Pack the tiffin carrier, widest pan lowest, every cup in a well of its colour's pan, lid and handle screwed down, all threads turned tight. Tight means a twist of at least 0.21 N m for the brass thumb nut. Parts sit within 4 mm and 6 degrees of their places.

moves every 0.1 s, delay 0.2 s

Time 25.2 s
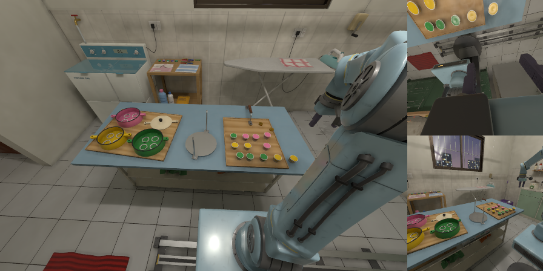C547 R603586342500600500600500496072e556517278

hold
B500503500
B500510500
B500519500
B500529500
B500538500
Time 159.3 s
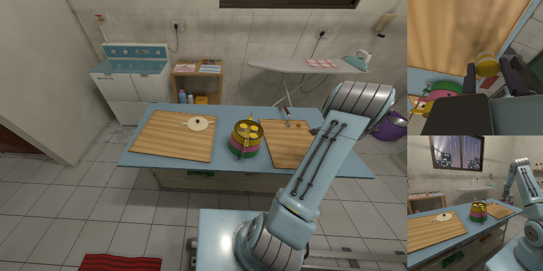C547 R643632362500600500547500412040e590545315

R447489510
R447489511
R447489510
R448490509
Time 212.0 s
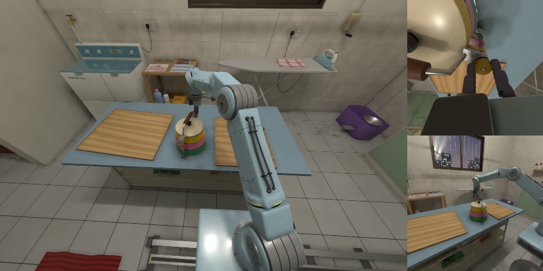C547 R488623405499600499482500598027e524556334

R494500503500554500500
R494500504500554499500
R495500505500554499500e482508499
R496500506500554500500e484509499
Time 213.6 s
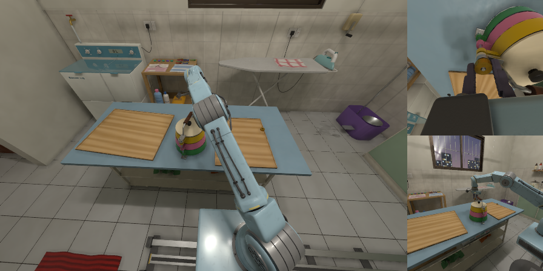C547 R487623412499600499505499400027e505566333

R504500498500538500500
R502500498500524500500
R501500499500510500500
hold
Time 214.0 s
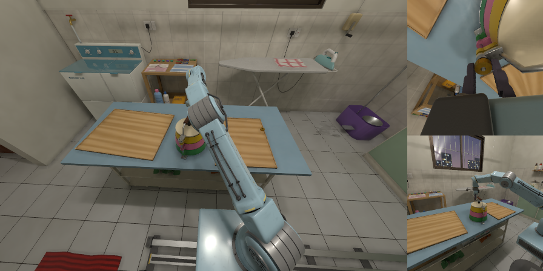C547 R489623411500600499439499421027e502566332

hold
R500500500500499500510
R500500500500499500505
R500500500500500500500
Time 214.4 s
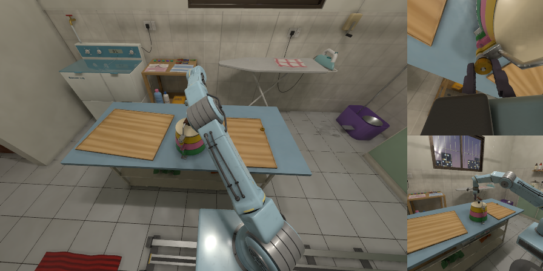C547 R489623411499600499432499426027e501566331

hold
R499500500500496500500
R499500502500484500500
R497500504500470500500
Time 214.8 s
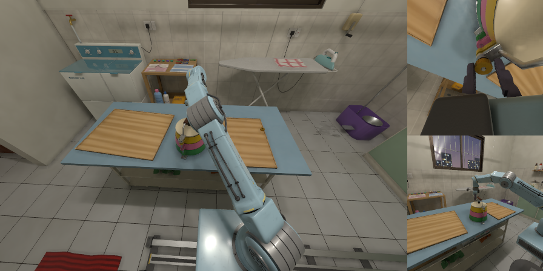C547 R489623411500600499432499426032e502566331

R496499504500457500500
R494500502500449500500
R492500501500446500500
R493500500500446500500
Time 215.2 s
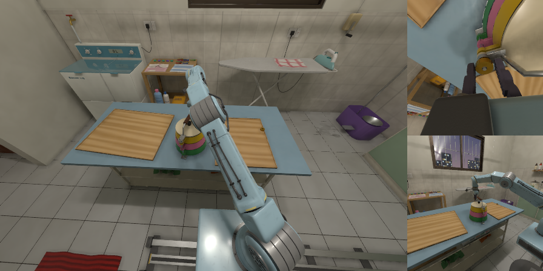C547 R488623412500600499468499405032e504567333

R493500498500446500500
R494499496500445500500
R494500495499446500500
R495500494499446500500
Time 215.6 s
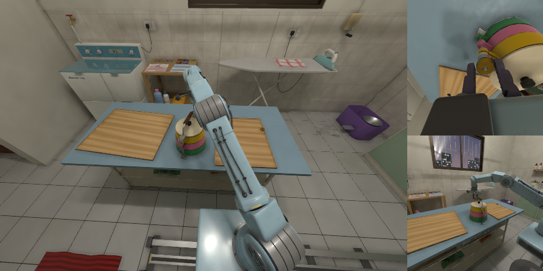C547 R485623412500600500548500412032e507566334

R497500493500445500500
R498499492500445500500e505489495
R500500492500445500500
R501501493500446501500
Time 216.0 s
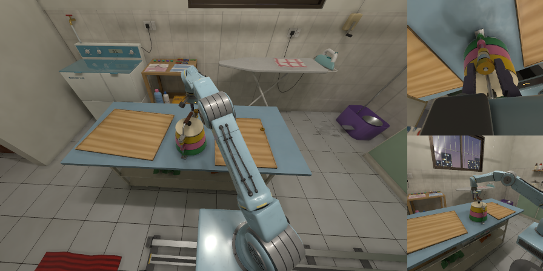C547 R483623410500600500597500474032e510562333

R503499493500445501500
R504499494500445500500
R505500494500445500500
R507500496500447500500
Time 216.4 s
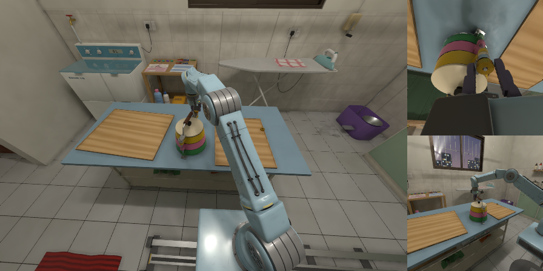C547 R484623407499600500584501554032e514558332

R507500497500447500500
R507500499500448500500
R507500500500449501500
R508500502500448501500
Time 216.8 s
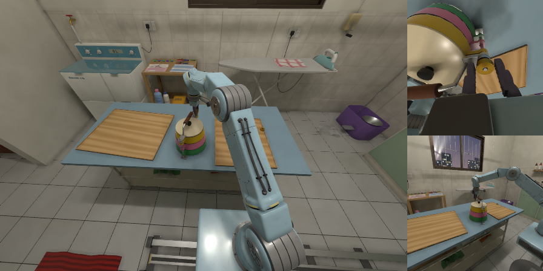C547 R486623405499600499518501598032e521555332

R507500503500448500500
R506500504500449500500
R503500505500455500500
R502500505500465500500
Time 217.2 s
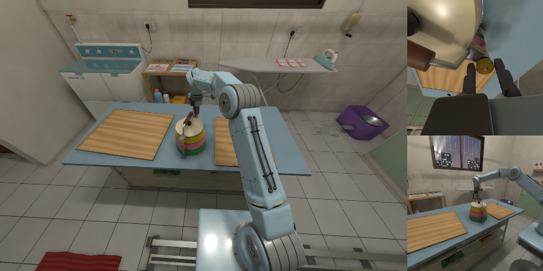C547 R489623405499600499444500583032e527555335

R500500503500479500500
R500500501500492501487
hold
hold
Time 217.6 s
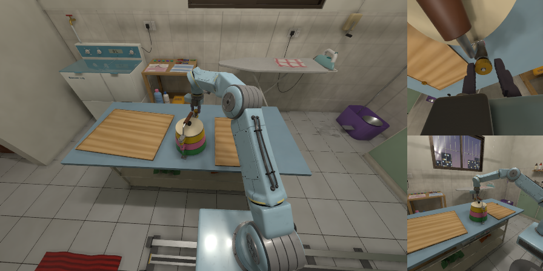C547 R490623407500600499410500544032e529557337

hold
hold
hold
R500501499500514499490
R498501498500529499500
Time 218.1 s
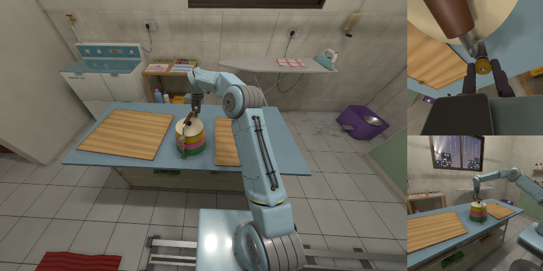C547 R490623407499600499410499543027e529557337

R497501497500541499500
R496501497500548499500
R495501498499552499500
R495501499499553499500
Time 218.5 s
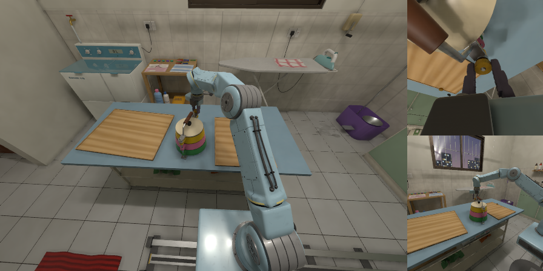C547 R489623406499600500431500573027e527556335

R494501500499553499500
R494501501500553499500
R494501502500555499500
R495501503500554500500
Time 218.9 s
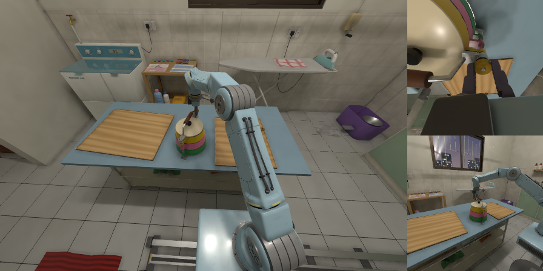C547 R487623406499600499503501600027e522556334

R496501504500554500500
R496501505499555500500
R497501505499554500500
R498501506500555500500
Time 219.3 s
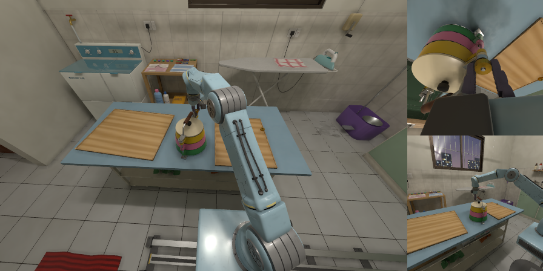C547 R485623407499600500575501566027e516558333

R500501506500555500500
R501501506500554500500
R502501506500554500500
R503501505500555500500
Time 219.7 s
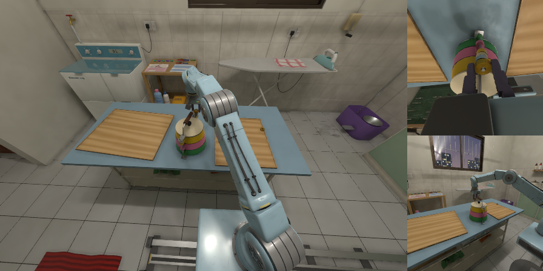C547 R484623409499600500599501490027e511561333

R504501505500555500500
R505501504500555500500
R505501503500555500500e490507499
R505501502500554500500e489506498
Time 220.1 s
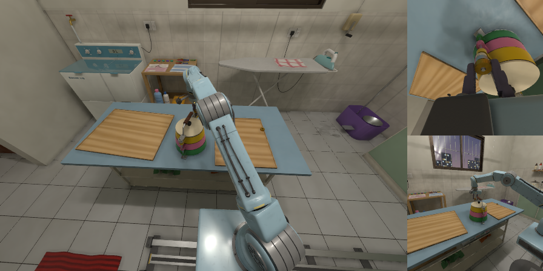C547 R485623412499600500560501420027e508564333

R506501501500554500500
R505501500500553500500
R504501499500547500500
R503501499500537500500
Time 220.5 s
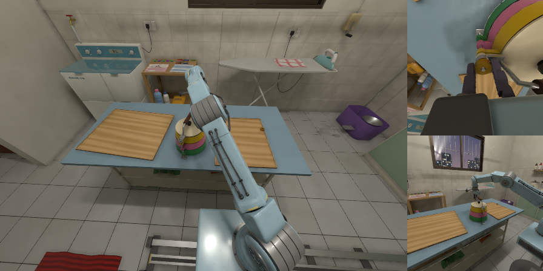C547 R488623412499600500482500402027e504566332

R502501500500522500500
R500501501500509500500
hold
hold
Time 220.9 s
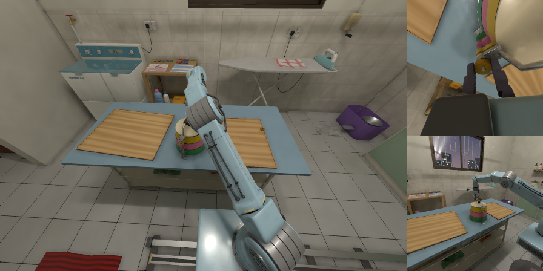C547 R489623411500600500434500425027e501566331

R500500501500500500500
hold
hold
hold
R500500500500500500500
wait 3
R500500500500500500510
R500500500500500500506
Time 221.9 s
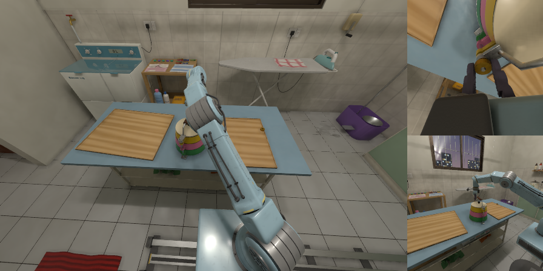C547 R489623411500600500432500427027e501566331

hold
hold
R500500500500498500500
R499501503500487500500
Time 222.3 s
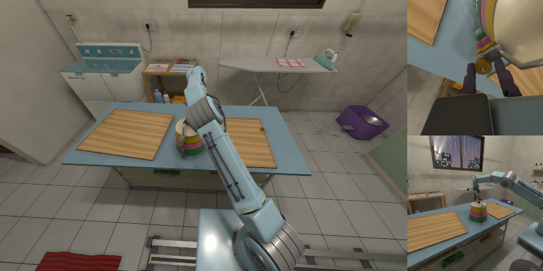C547 R489623411500600500432500427033e501566331

R498501505500473500500
R497501505500460500500
R494500503500450500500
R492500501500447500500
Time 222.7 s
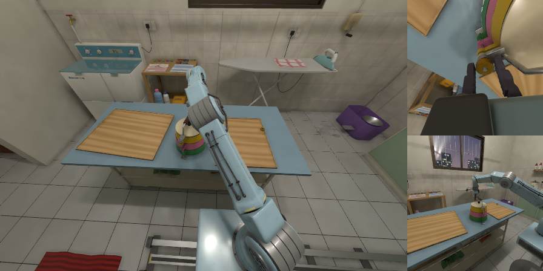C547 R489623412500600500455500411033e502567332

R492500500500446500500
R493500498500446500500
R493500497500446500500
R494499495500446500500
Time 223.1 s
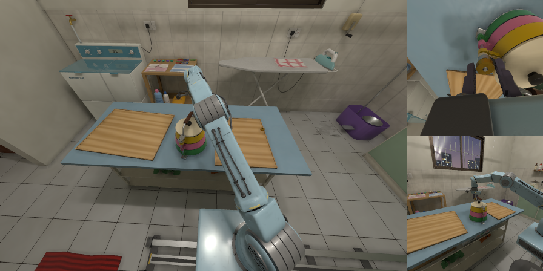C547 R486623413499600500532500405033e506566334

R495500494500446500500
R497500493499446500500
R498500493499446500500
R499500493500446500500
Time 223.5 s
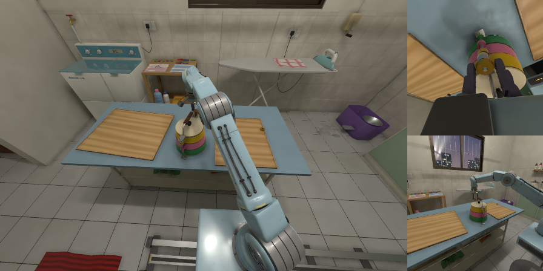C547 R483623410499600500591501459033e509564334

R500500493500446500500
R502500493500447500500
R504499493500446501500
R506500494500445501500
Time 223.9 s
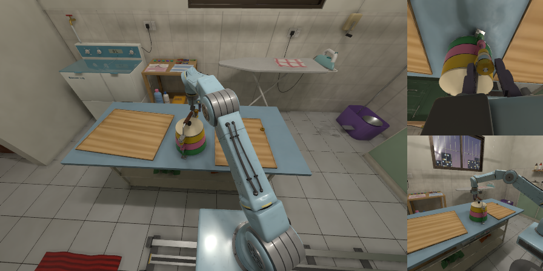C547 R483623407499600499593501538033e513560333

R506500495500446500500
R507500497500446500500
R507499498500446500500
R508500500500447500500
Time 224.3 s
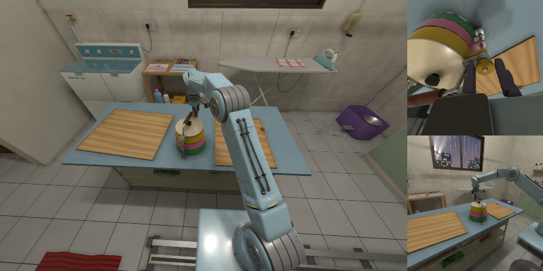C547 R485623405499600499535501594033e519556333

R507500501500447501500
R507500503500448501500
R506500504500449500500
R504500504500455500500
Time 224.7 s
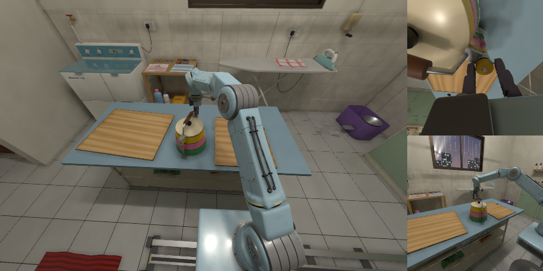C547 R489623405500600499457501590033e525556334

R502500505500462500500
R501500504500476500500
R500501502500490500487
hold
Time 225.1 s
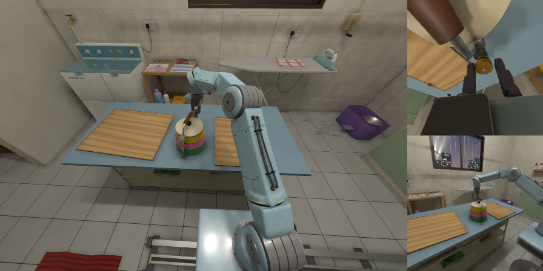C547 R490623407500600499412500548033e529557337

hold
hold
hold
hold
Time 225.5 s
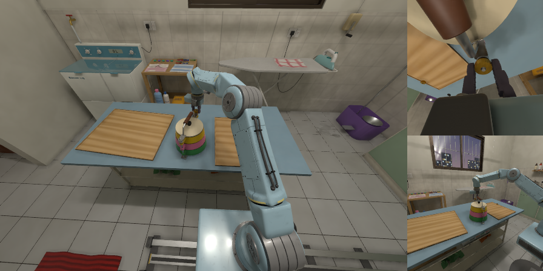C547 R490623407500600500410500544027e529558337

R499500498500514501490
R497500497500529501500
R496500496500541501500
R495500496500548500500
R494500497500551500500
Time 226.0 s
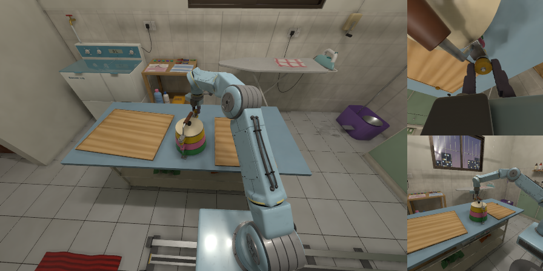C547 R490623407499600499427500568027e528557336

R493500498500552500500
R493500499500551500500
R493500501500551500500
R493500502500553500500
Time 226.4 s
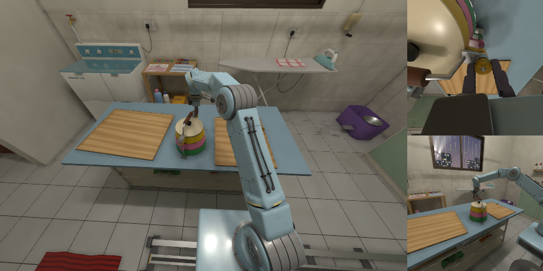C547 R487623405499600499494500600027e524556334

R494500503500553499500
R494500504500554499500
R495500506500555500500
R497500506500555500500
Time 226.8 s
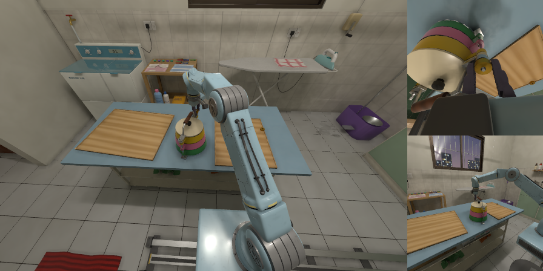C547 R485623406499600500567501574027e518557333

R498500507500555500500
R499500507500554500500
R501500507500554500500
R502500507500555499500e487511501
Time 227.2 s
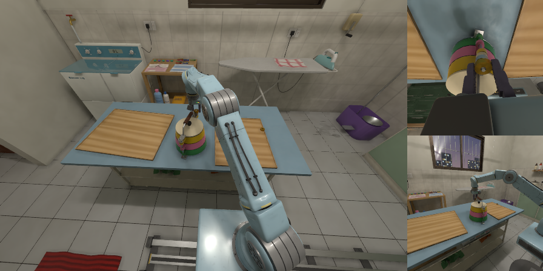C547 R484623409499600500600501500027e513560333

R503500506500555499500
R504500505500554499500
R505500504500554500500
R506500503500555500500
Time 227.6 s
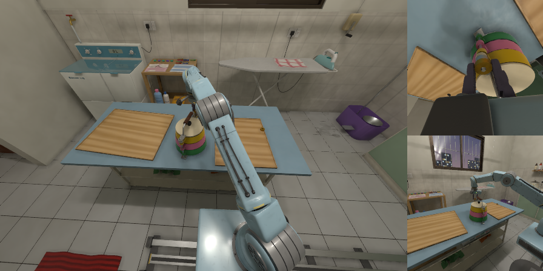C547 R485623411500600499568500427027e508564333

R507500502500554500500
R507500500500554500500
R506500499500554499500
R505500498500548499500
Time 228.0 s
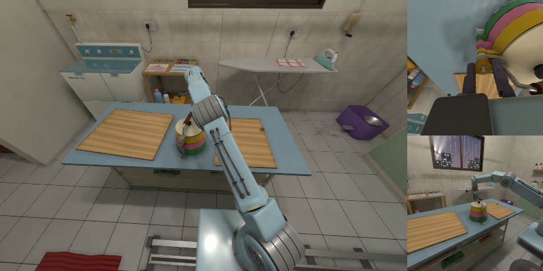C547 R487623412499600499493499400027e505566333

R504500498500539500500
R503500498500524500500
R501500499500510500500
hold
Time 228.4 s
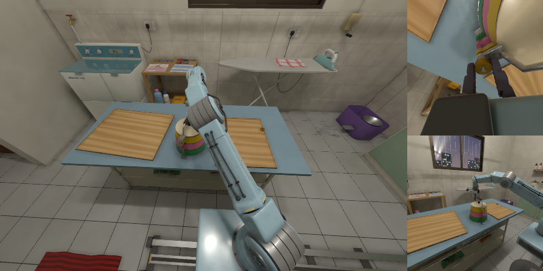C547 R489623411499600499434499425027e502567332

hold
R500500500500500500510
R500500500500500500504
hold
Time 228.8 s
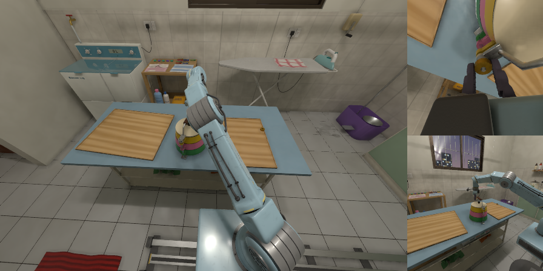C547 R489623411499600499431499428027e501566331

hold
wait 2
R500491500
R501483500500499500500
R505478501500497500500
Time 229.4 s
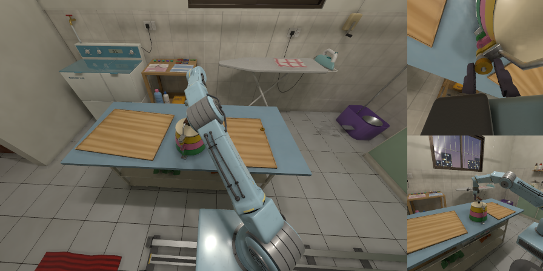C547 R489623411500600499431499428031e501566331

R512481501500493500500
R528493502500483500500
R543507502500473500500
R550516503500468500500
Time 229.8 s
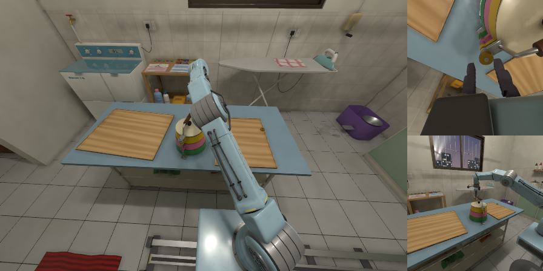C547 R493615412499600500438499422031e504564331

R551518503500467500500
R552519502500466500500
R552519502500466500500
R552519502500466500500
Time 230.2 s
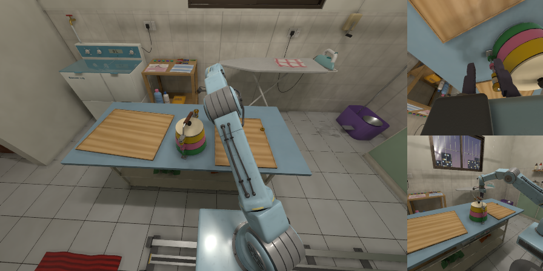C547 R515622413499600500480500402031e515558333

R551519501500467500509
R552520500500467500500
R552519499500467500500
R552520499500467500500
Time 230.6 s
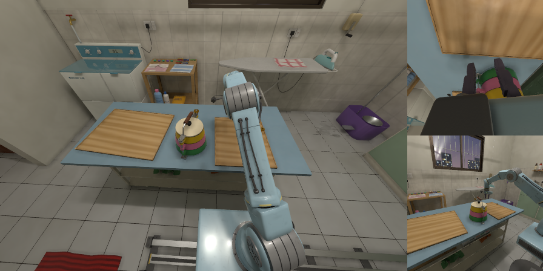C547 R537630414499600500531500405036e528557336

R552520499500468500500
R551520498500469500500
R551520497500469500500
R550520496500469500500
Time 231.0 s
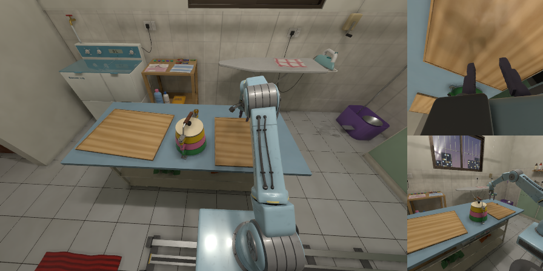C547 R560639414499600500572501430040e544558339

R550520496501469500500
R549520497501469500500
R545520497500471500500
R530518498500480499500
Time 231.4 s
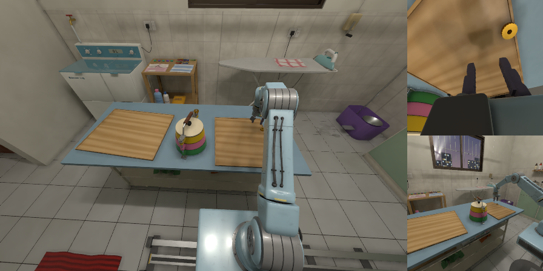C547 R582648413499600500596501471040e561562341

R517514499500489499500
R506508500501495500500
R502505500
R500502500500500500500
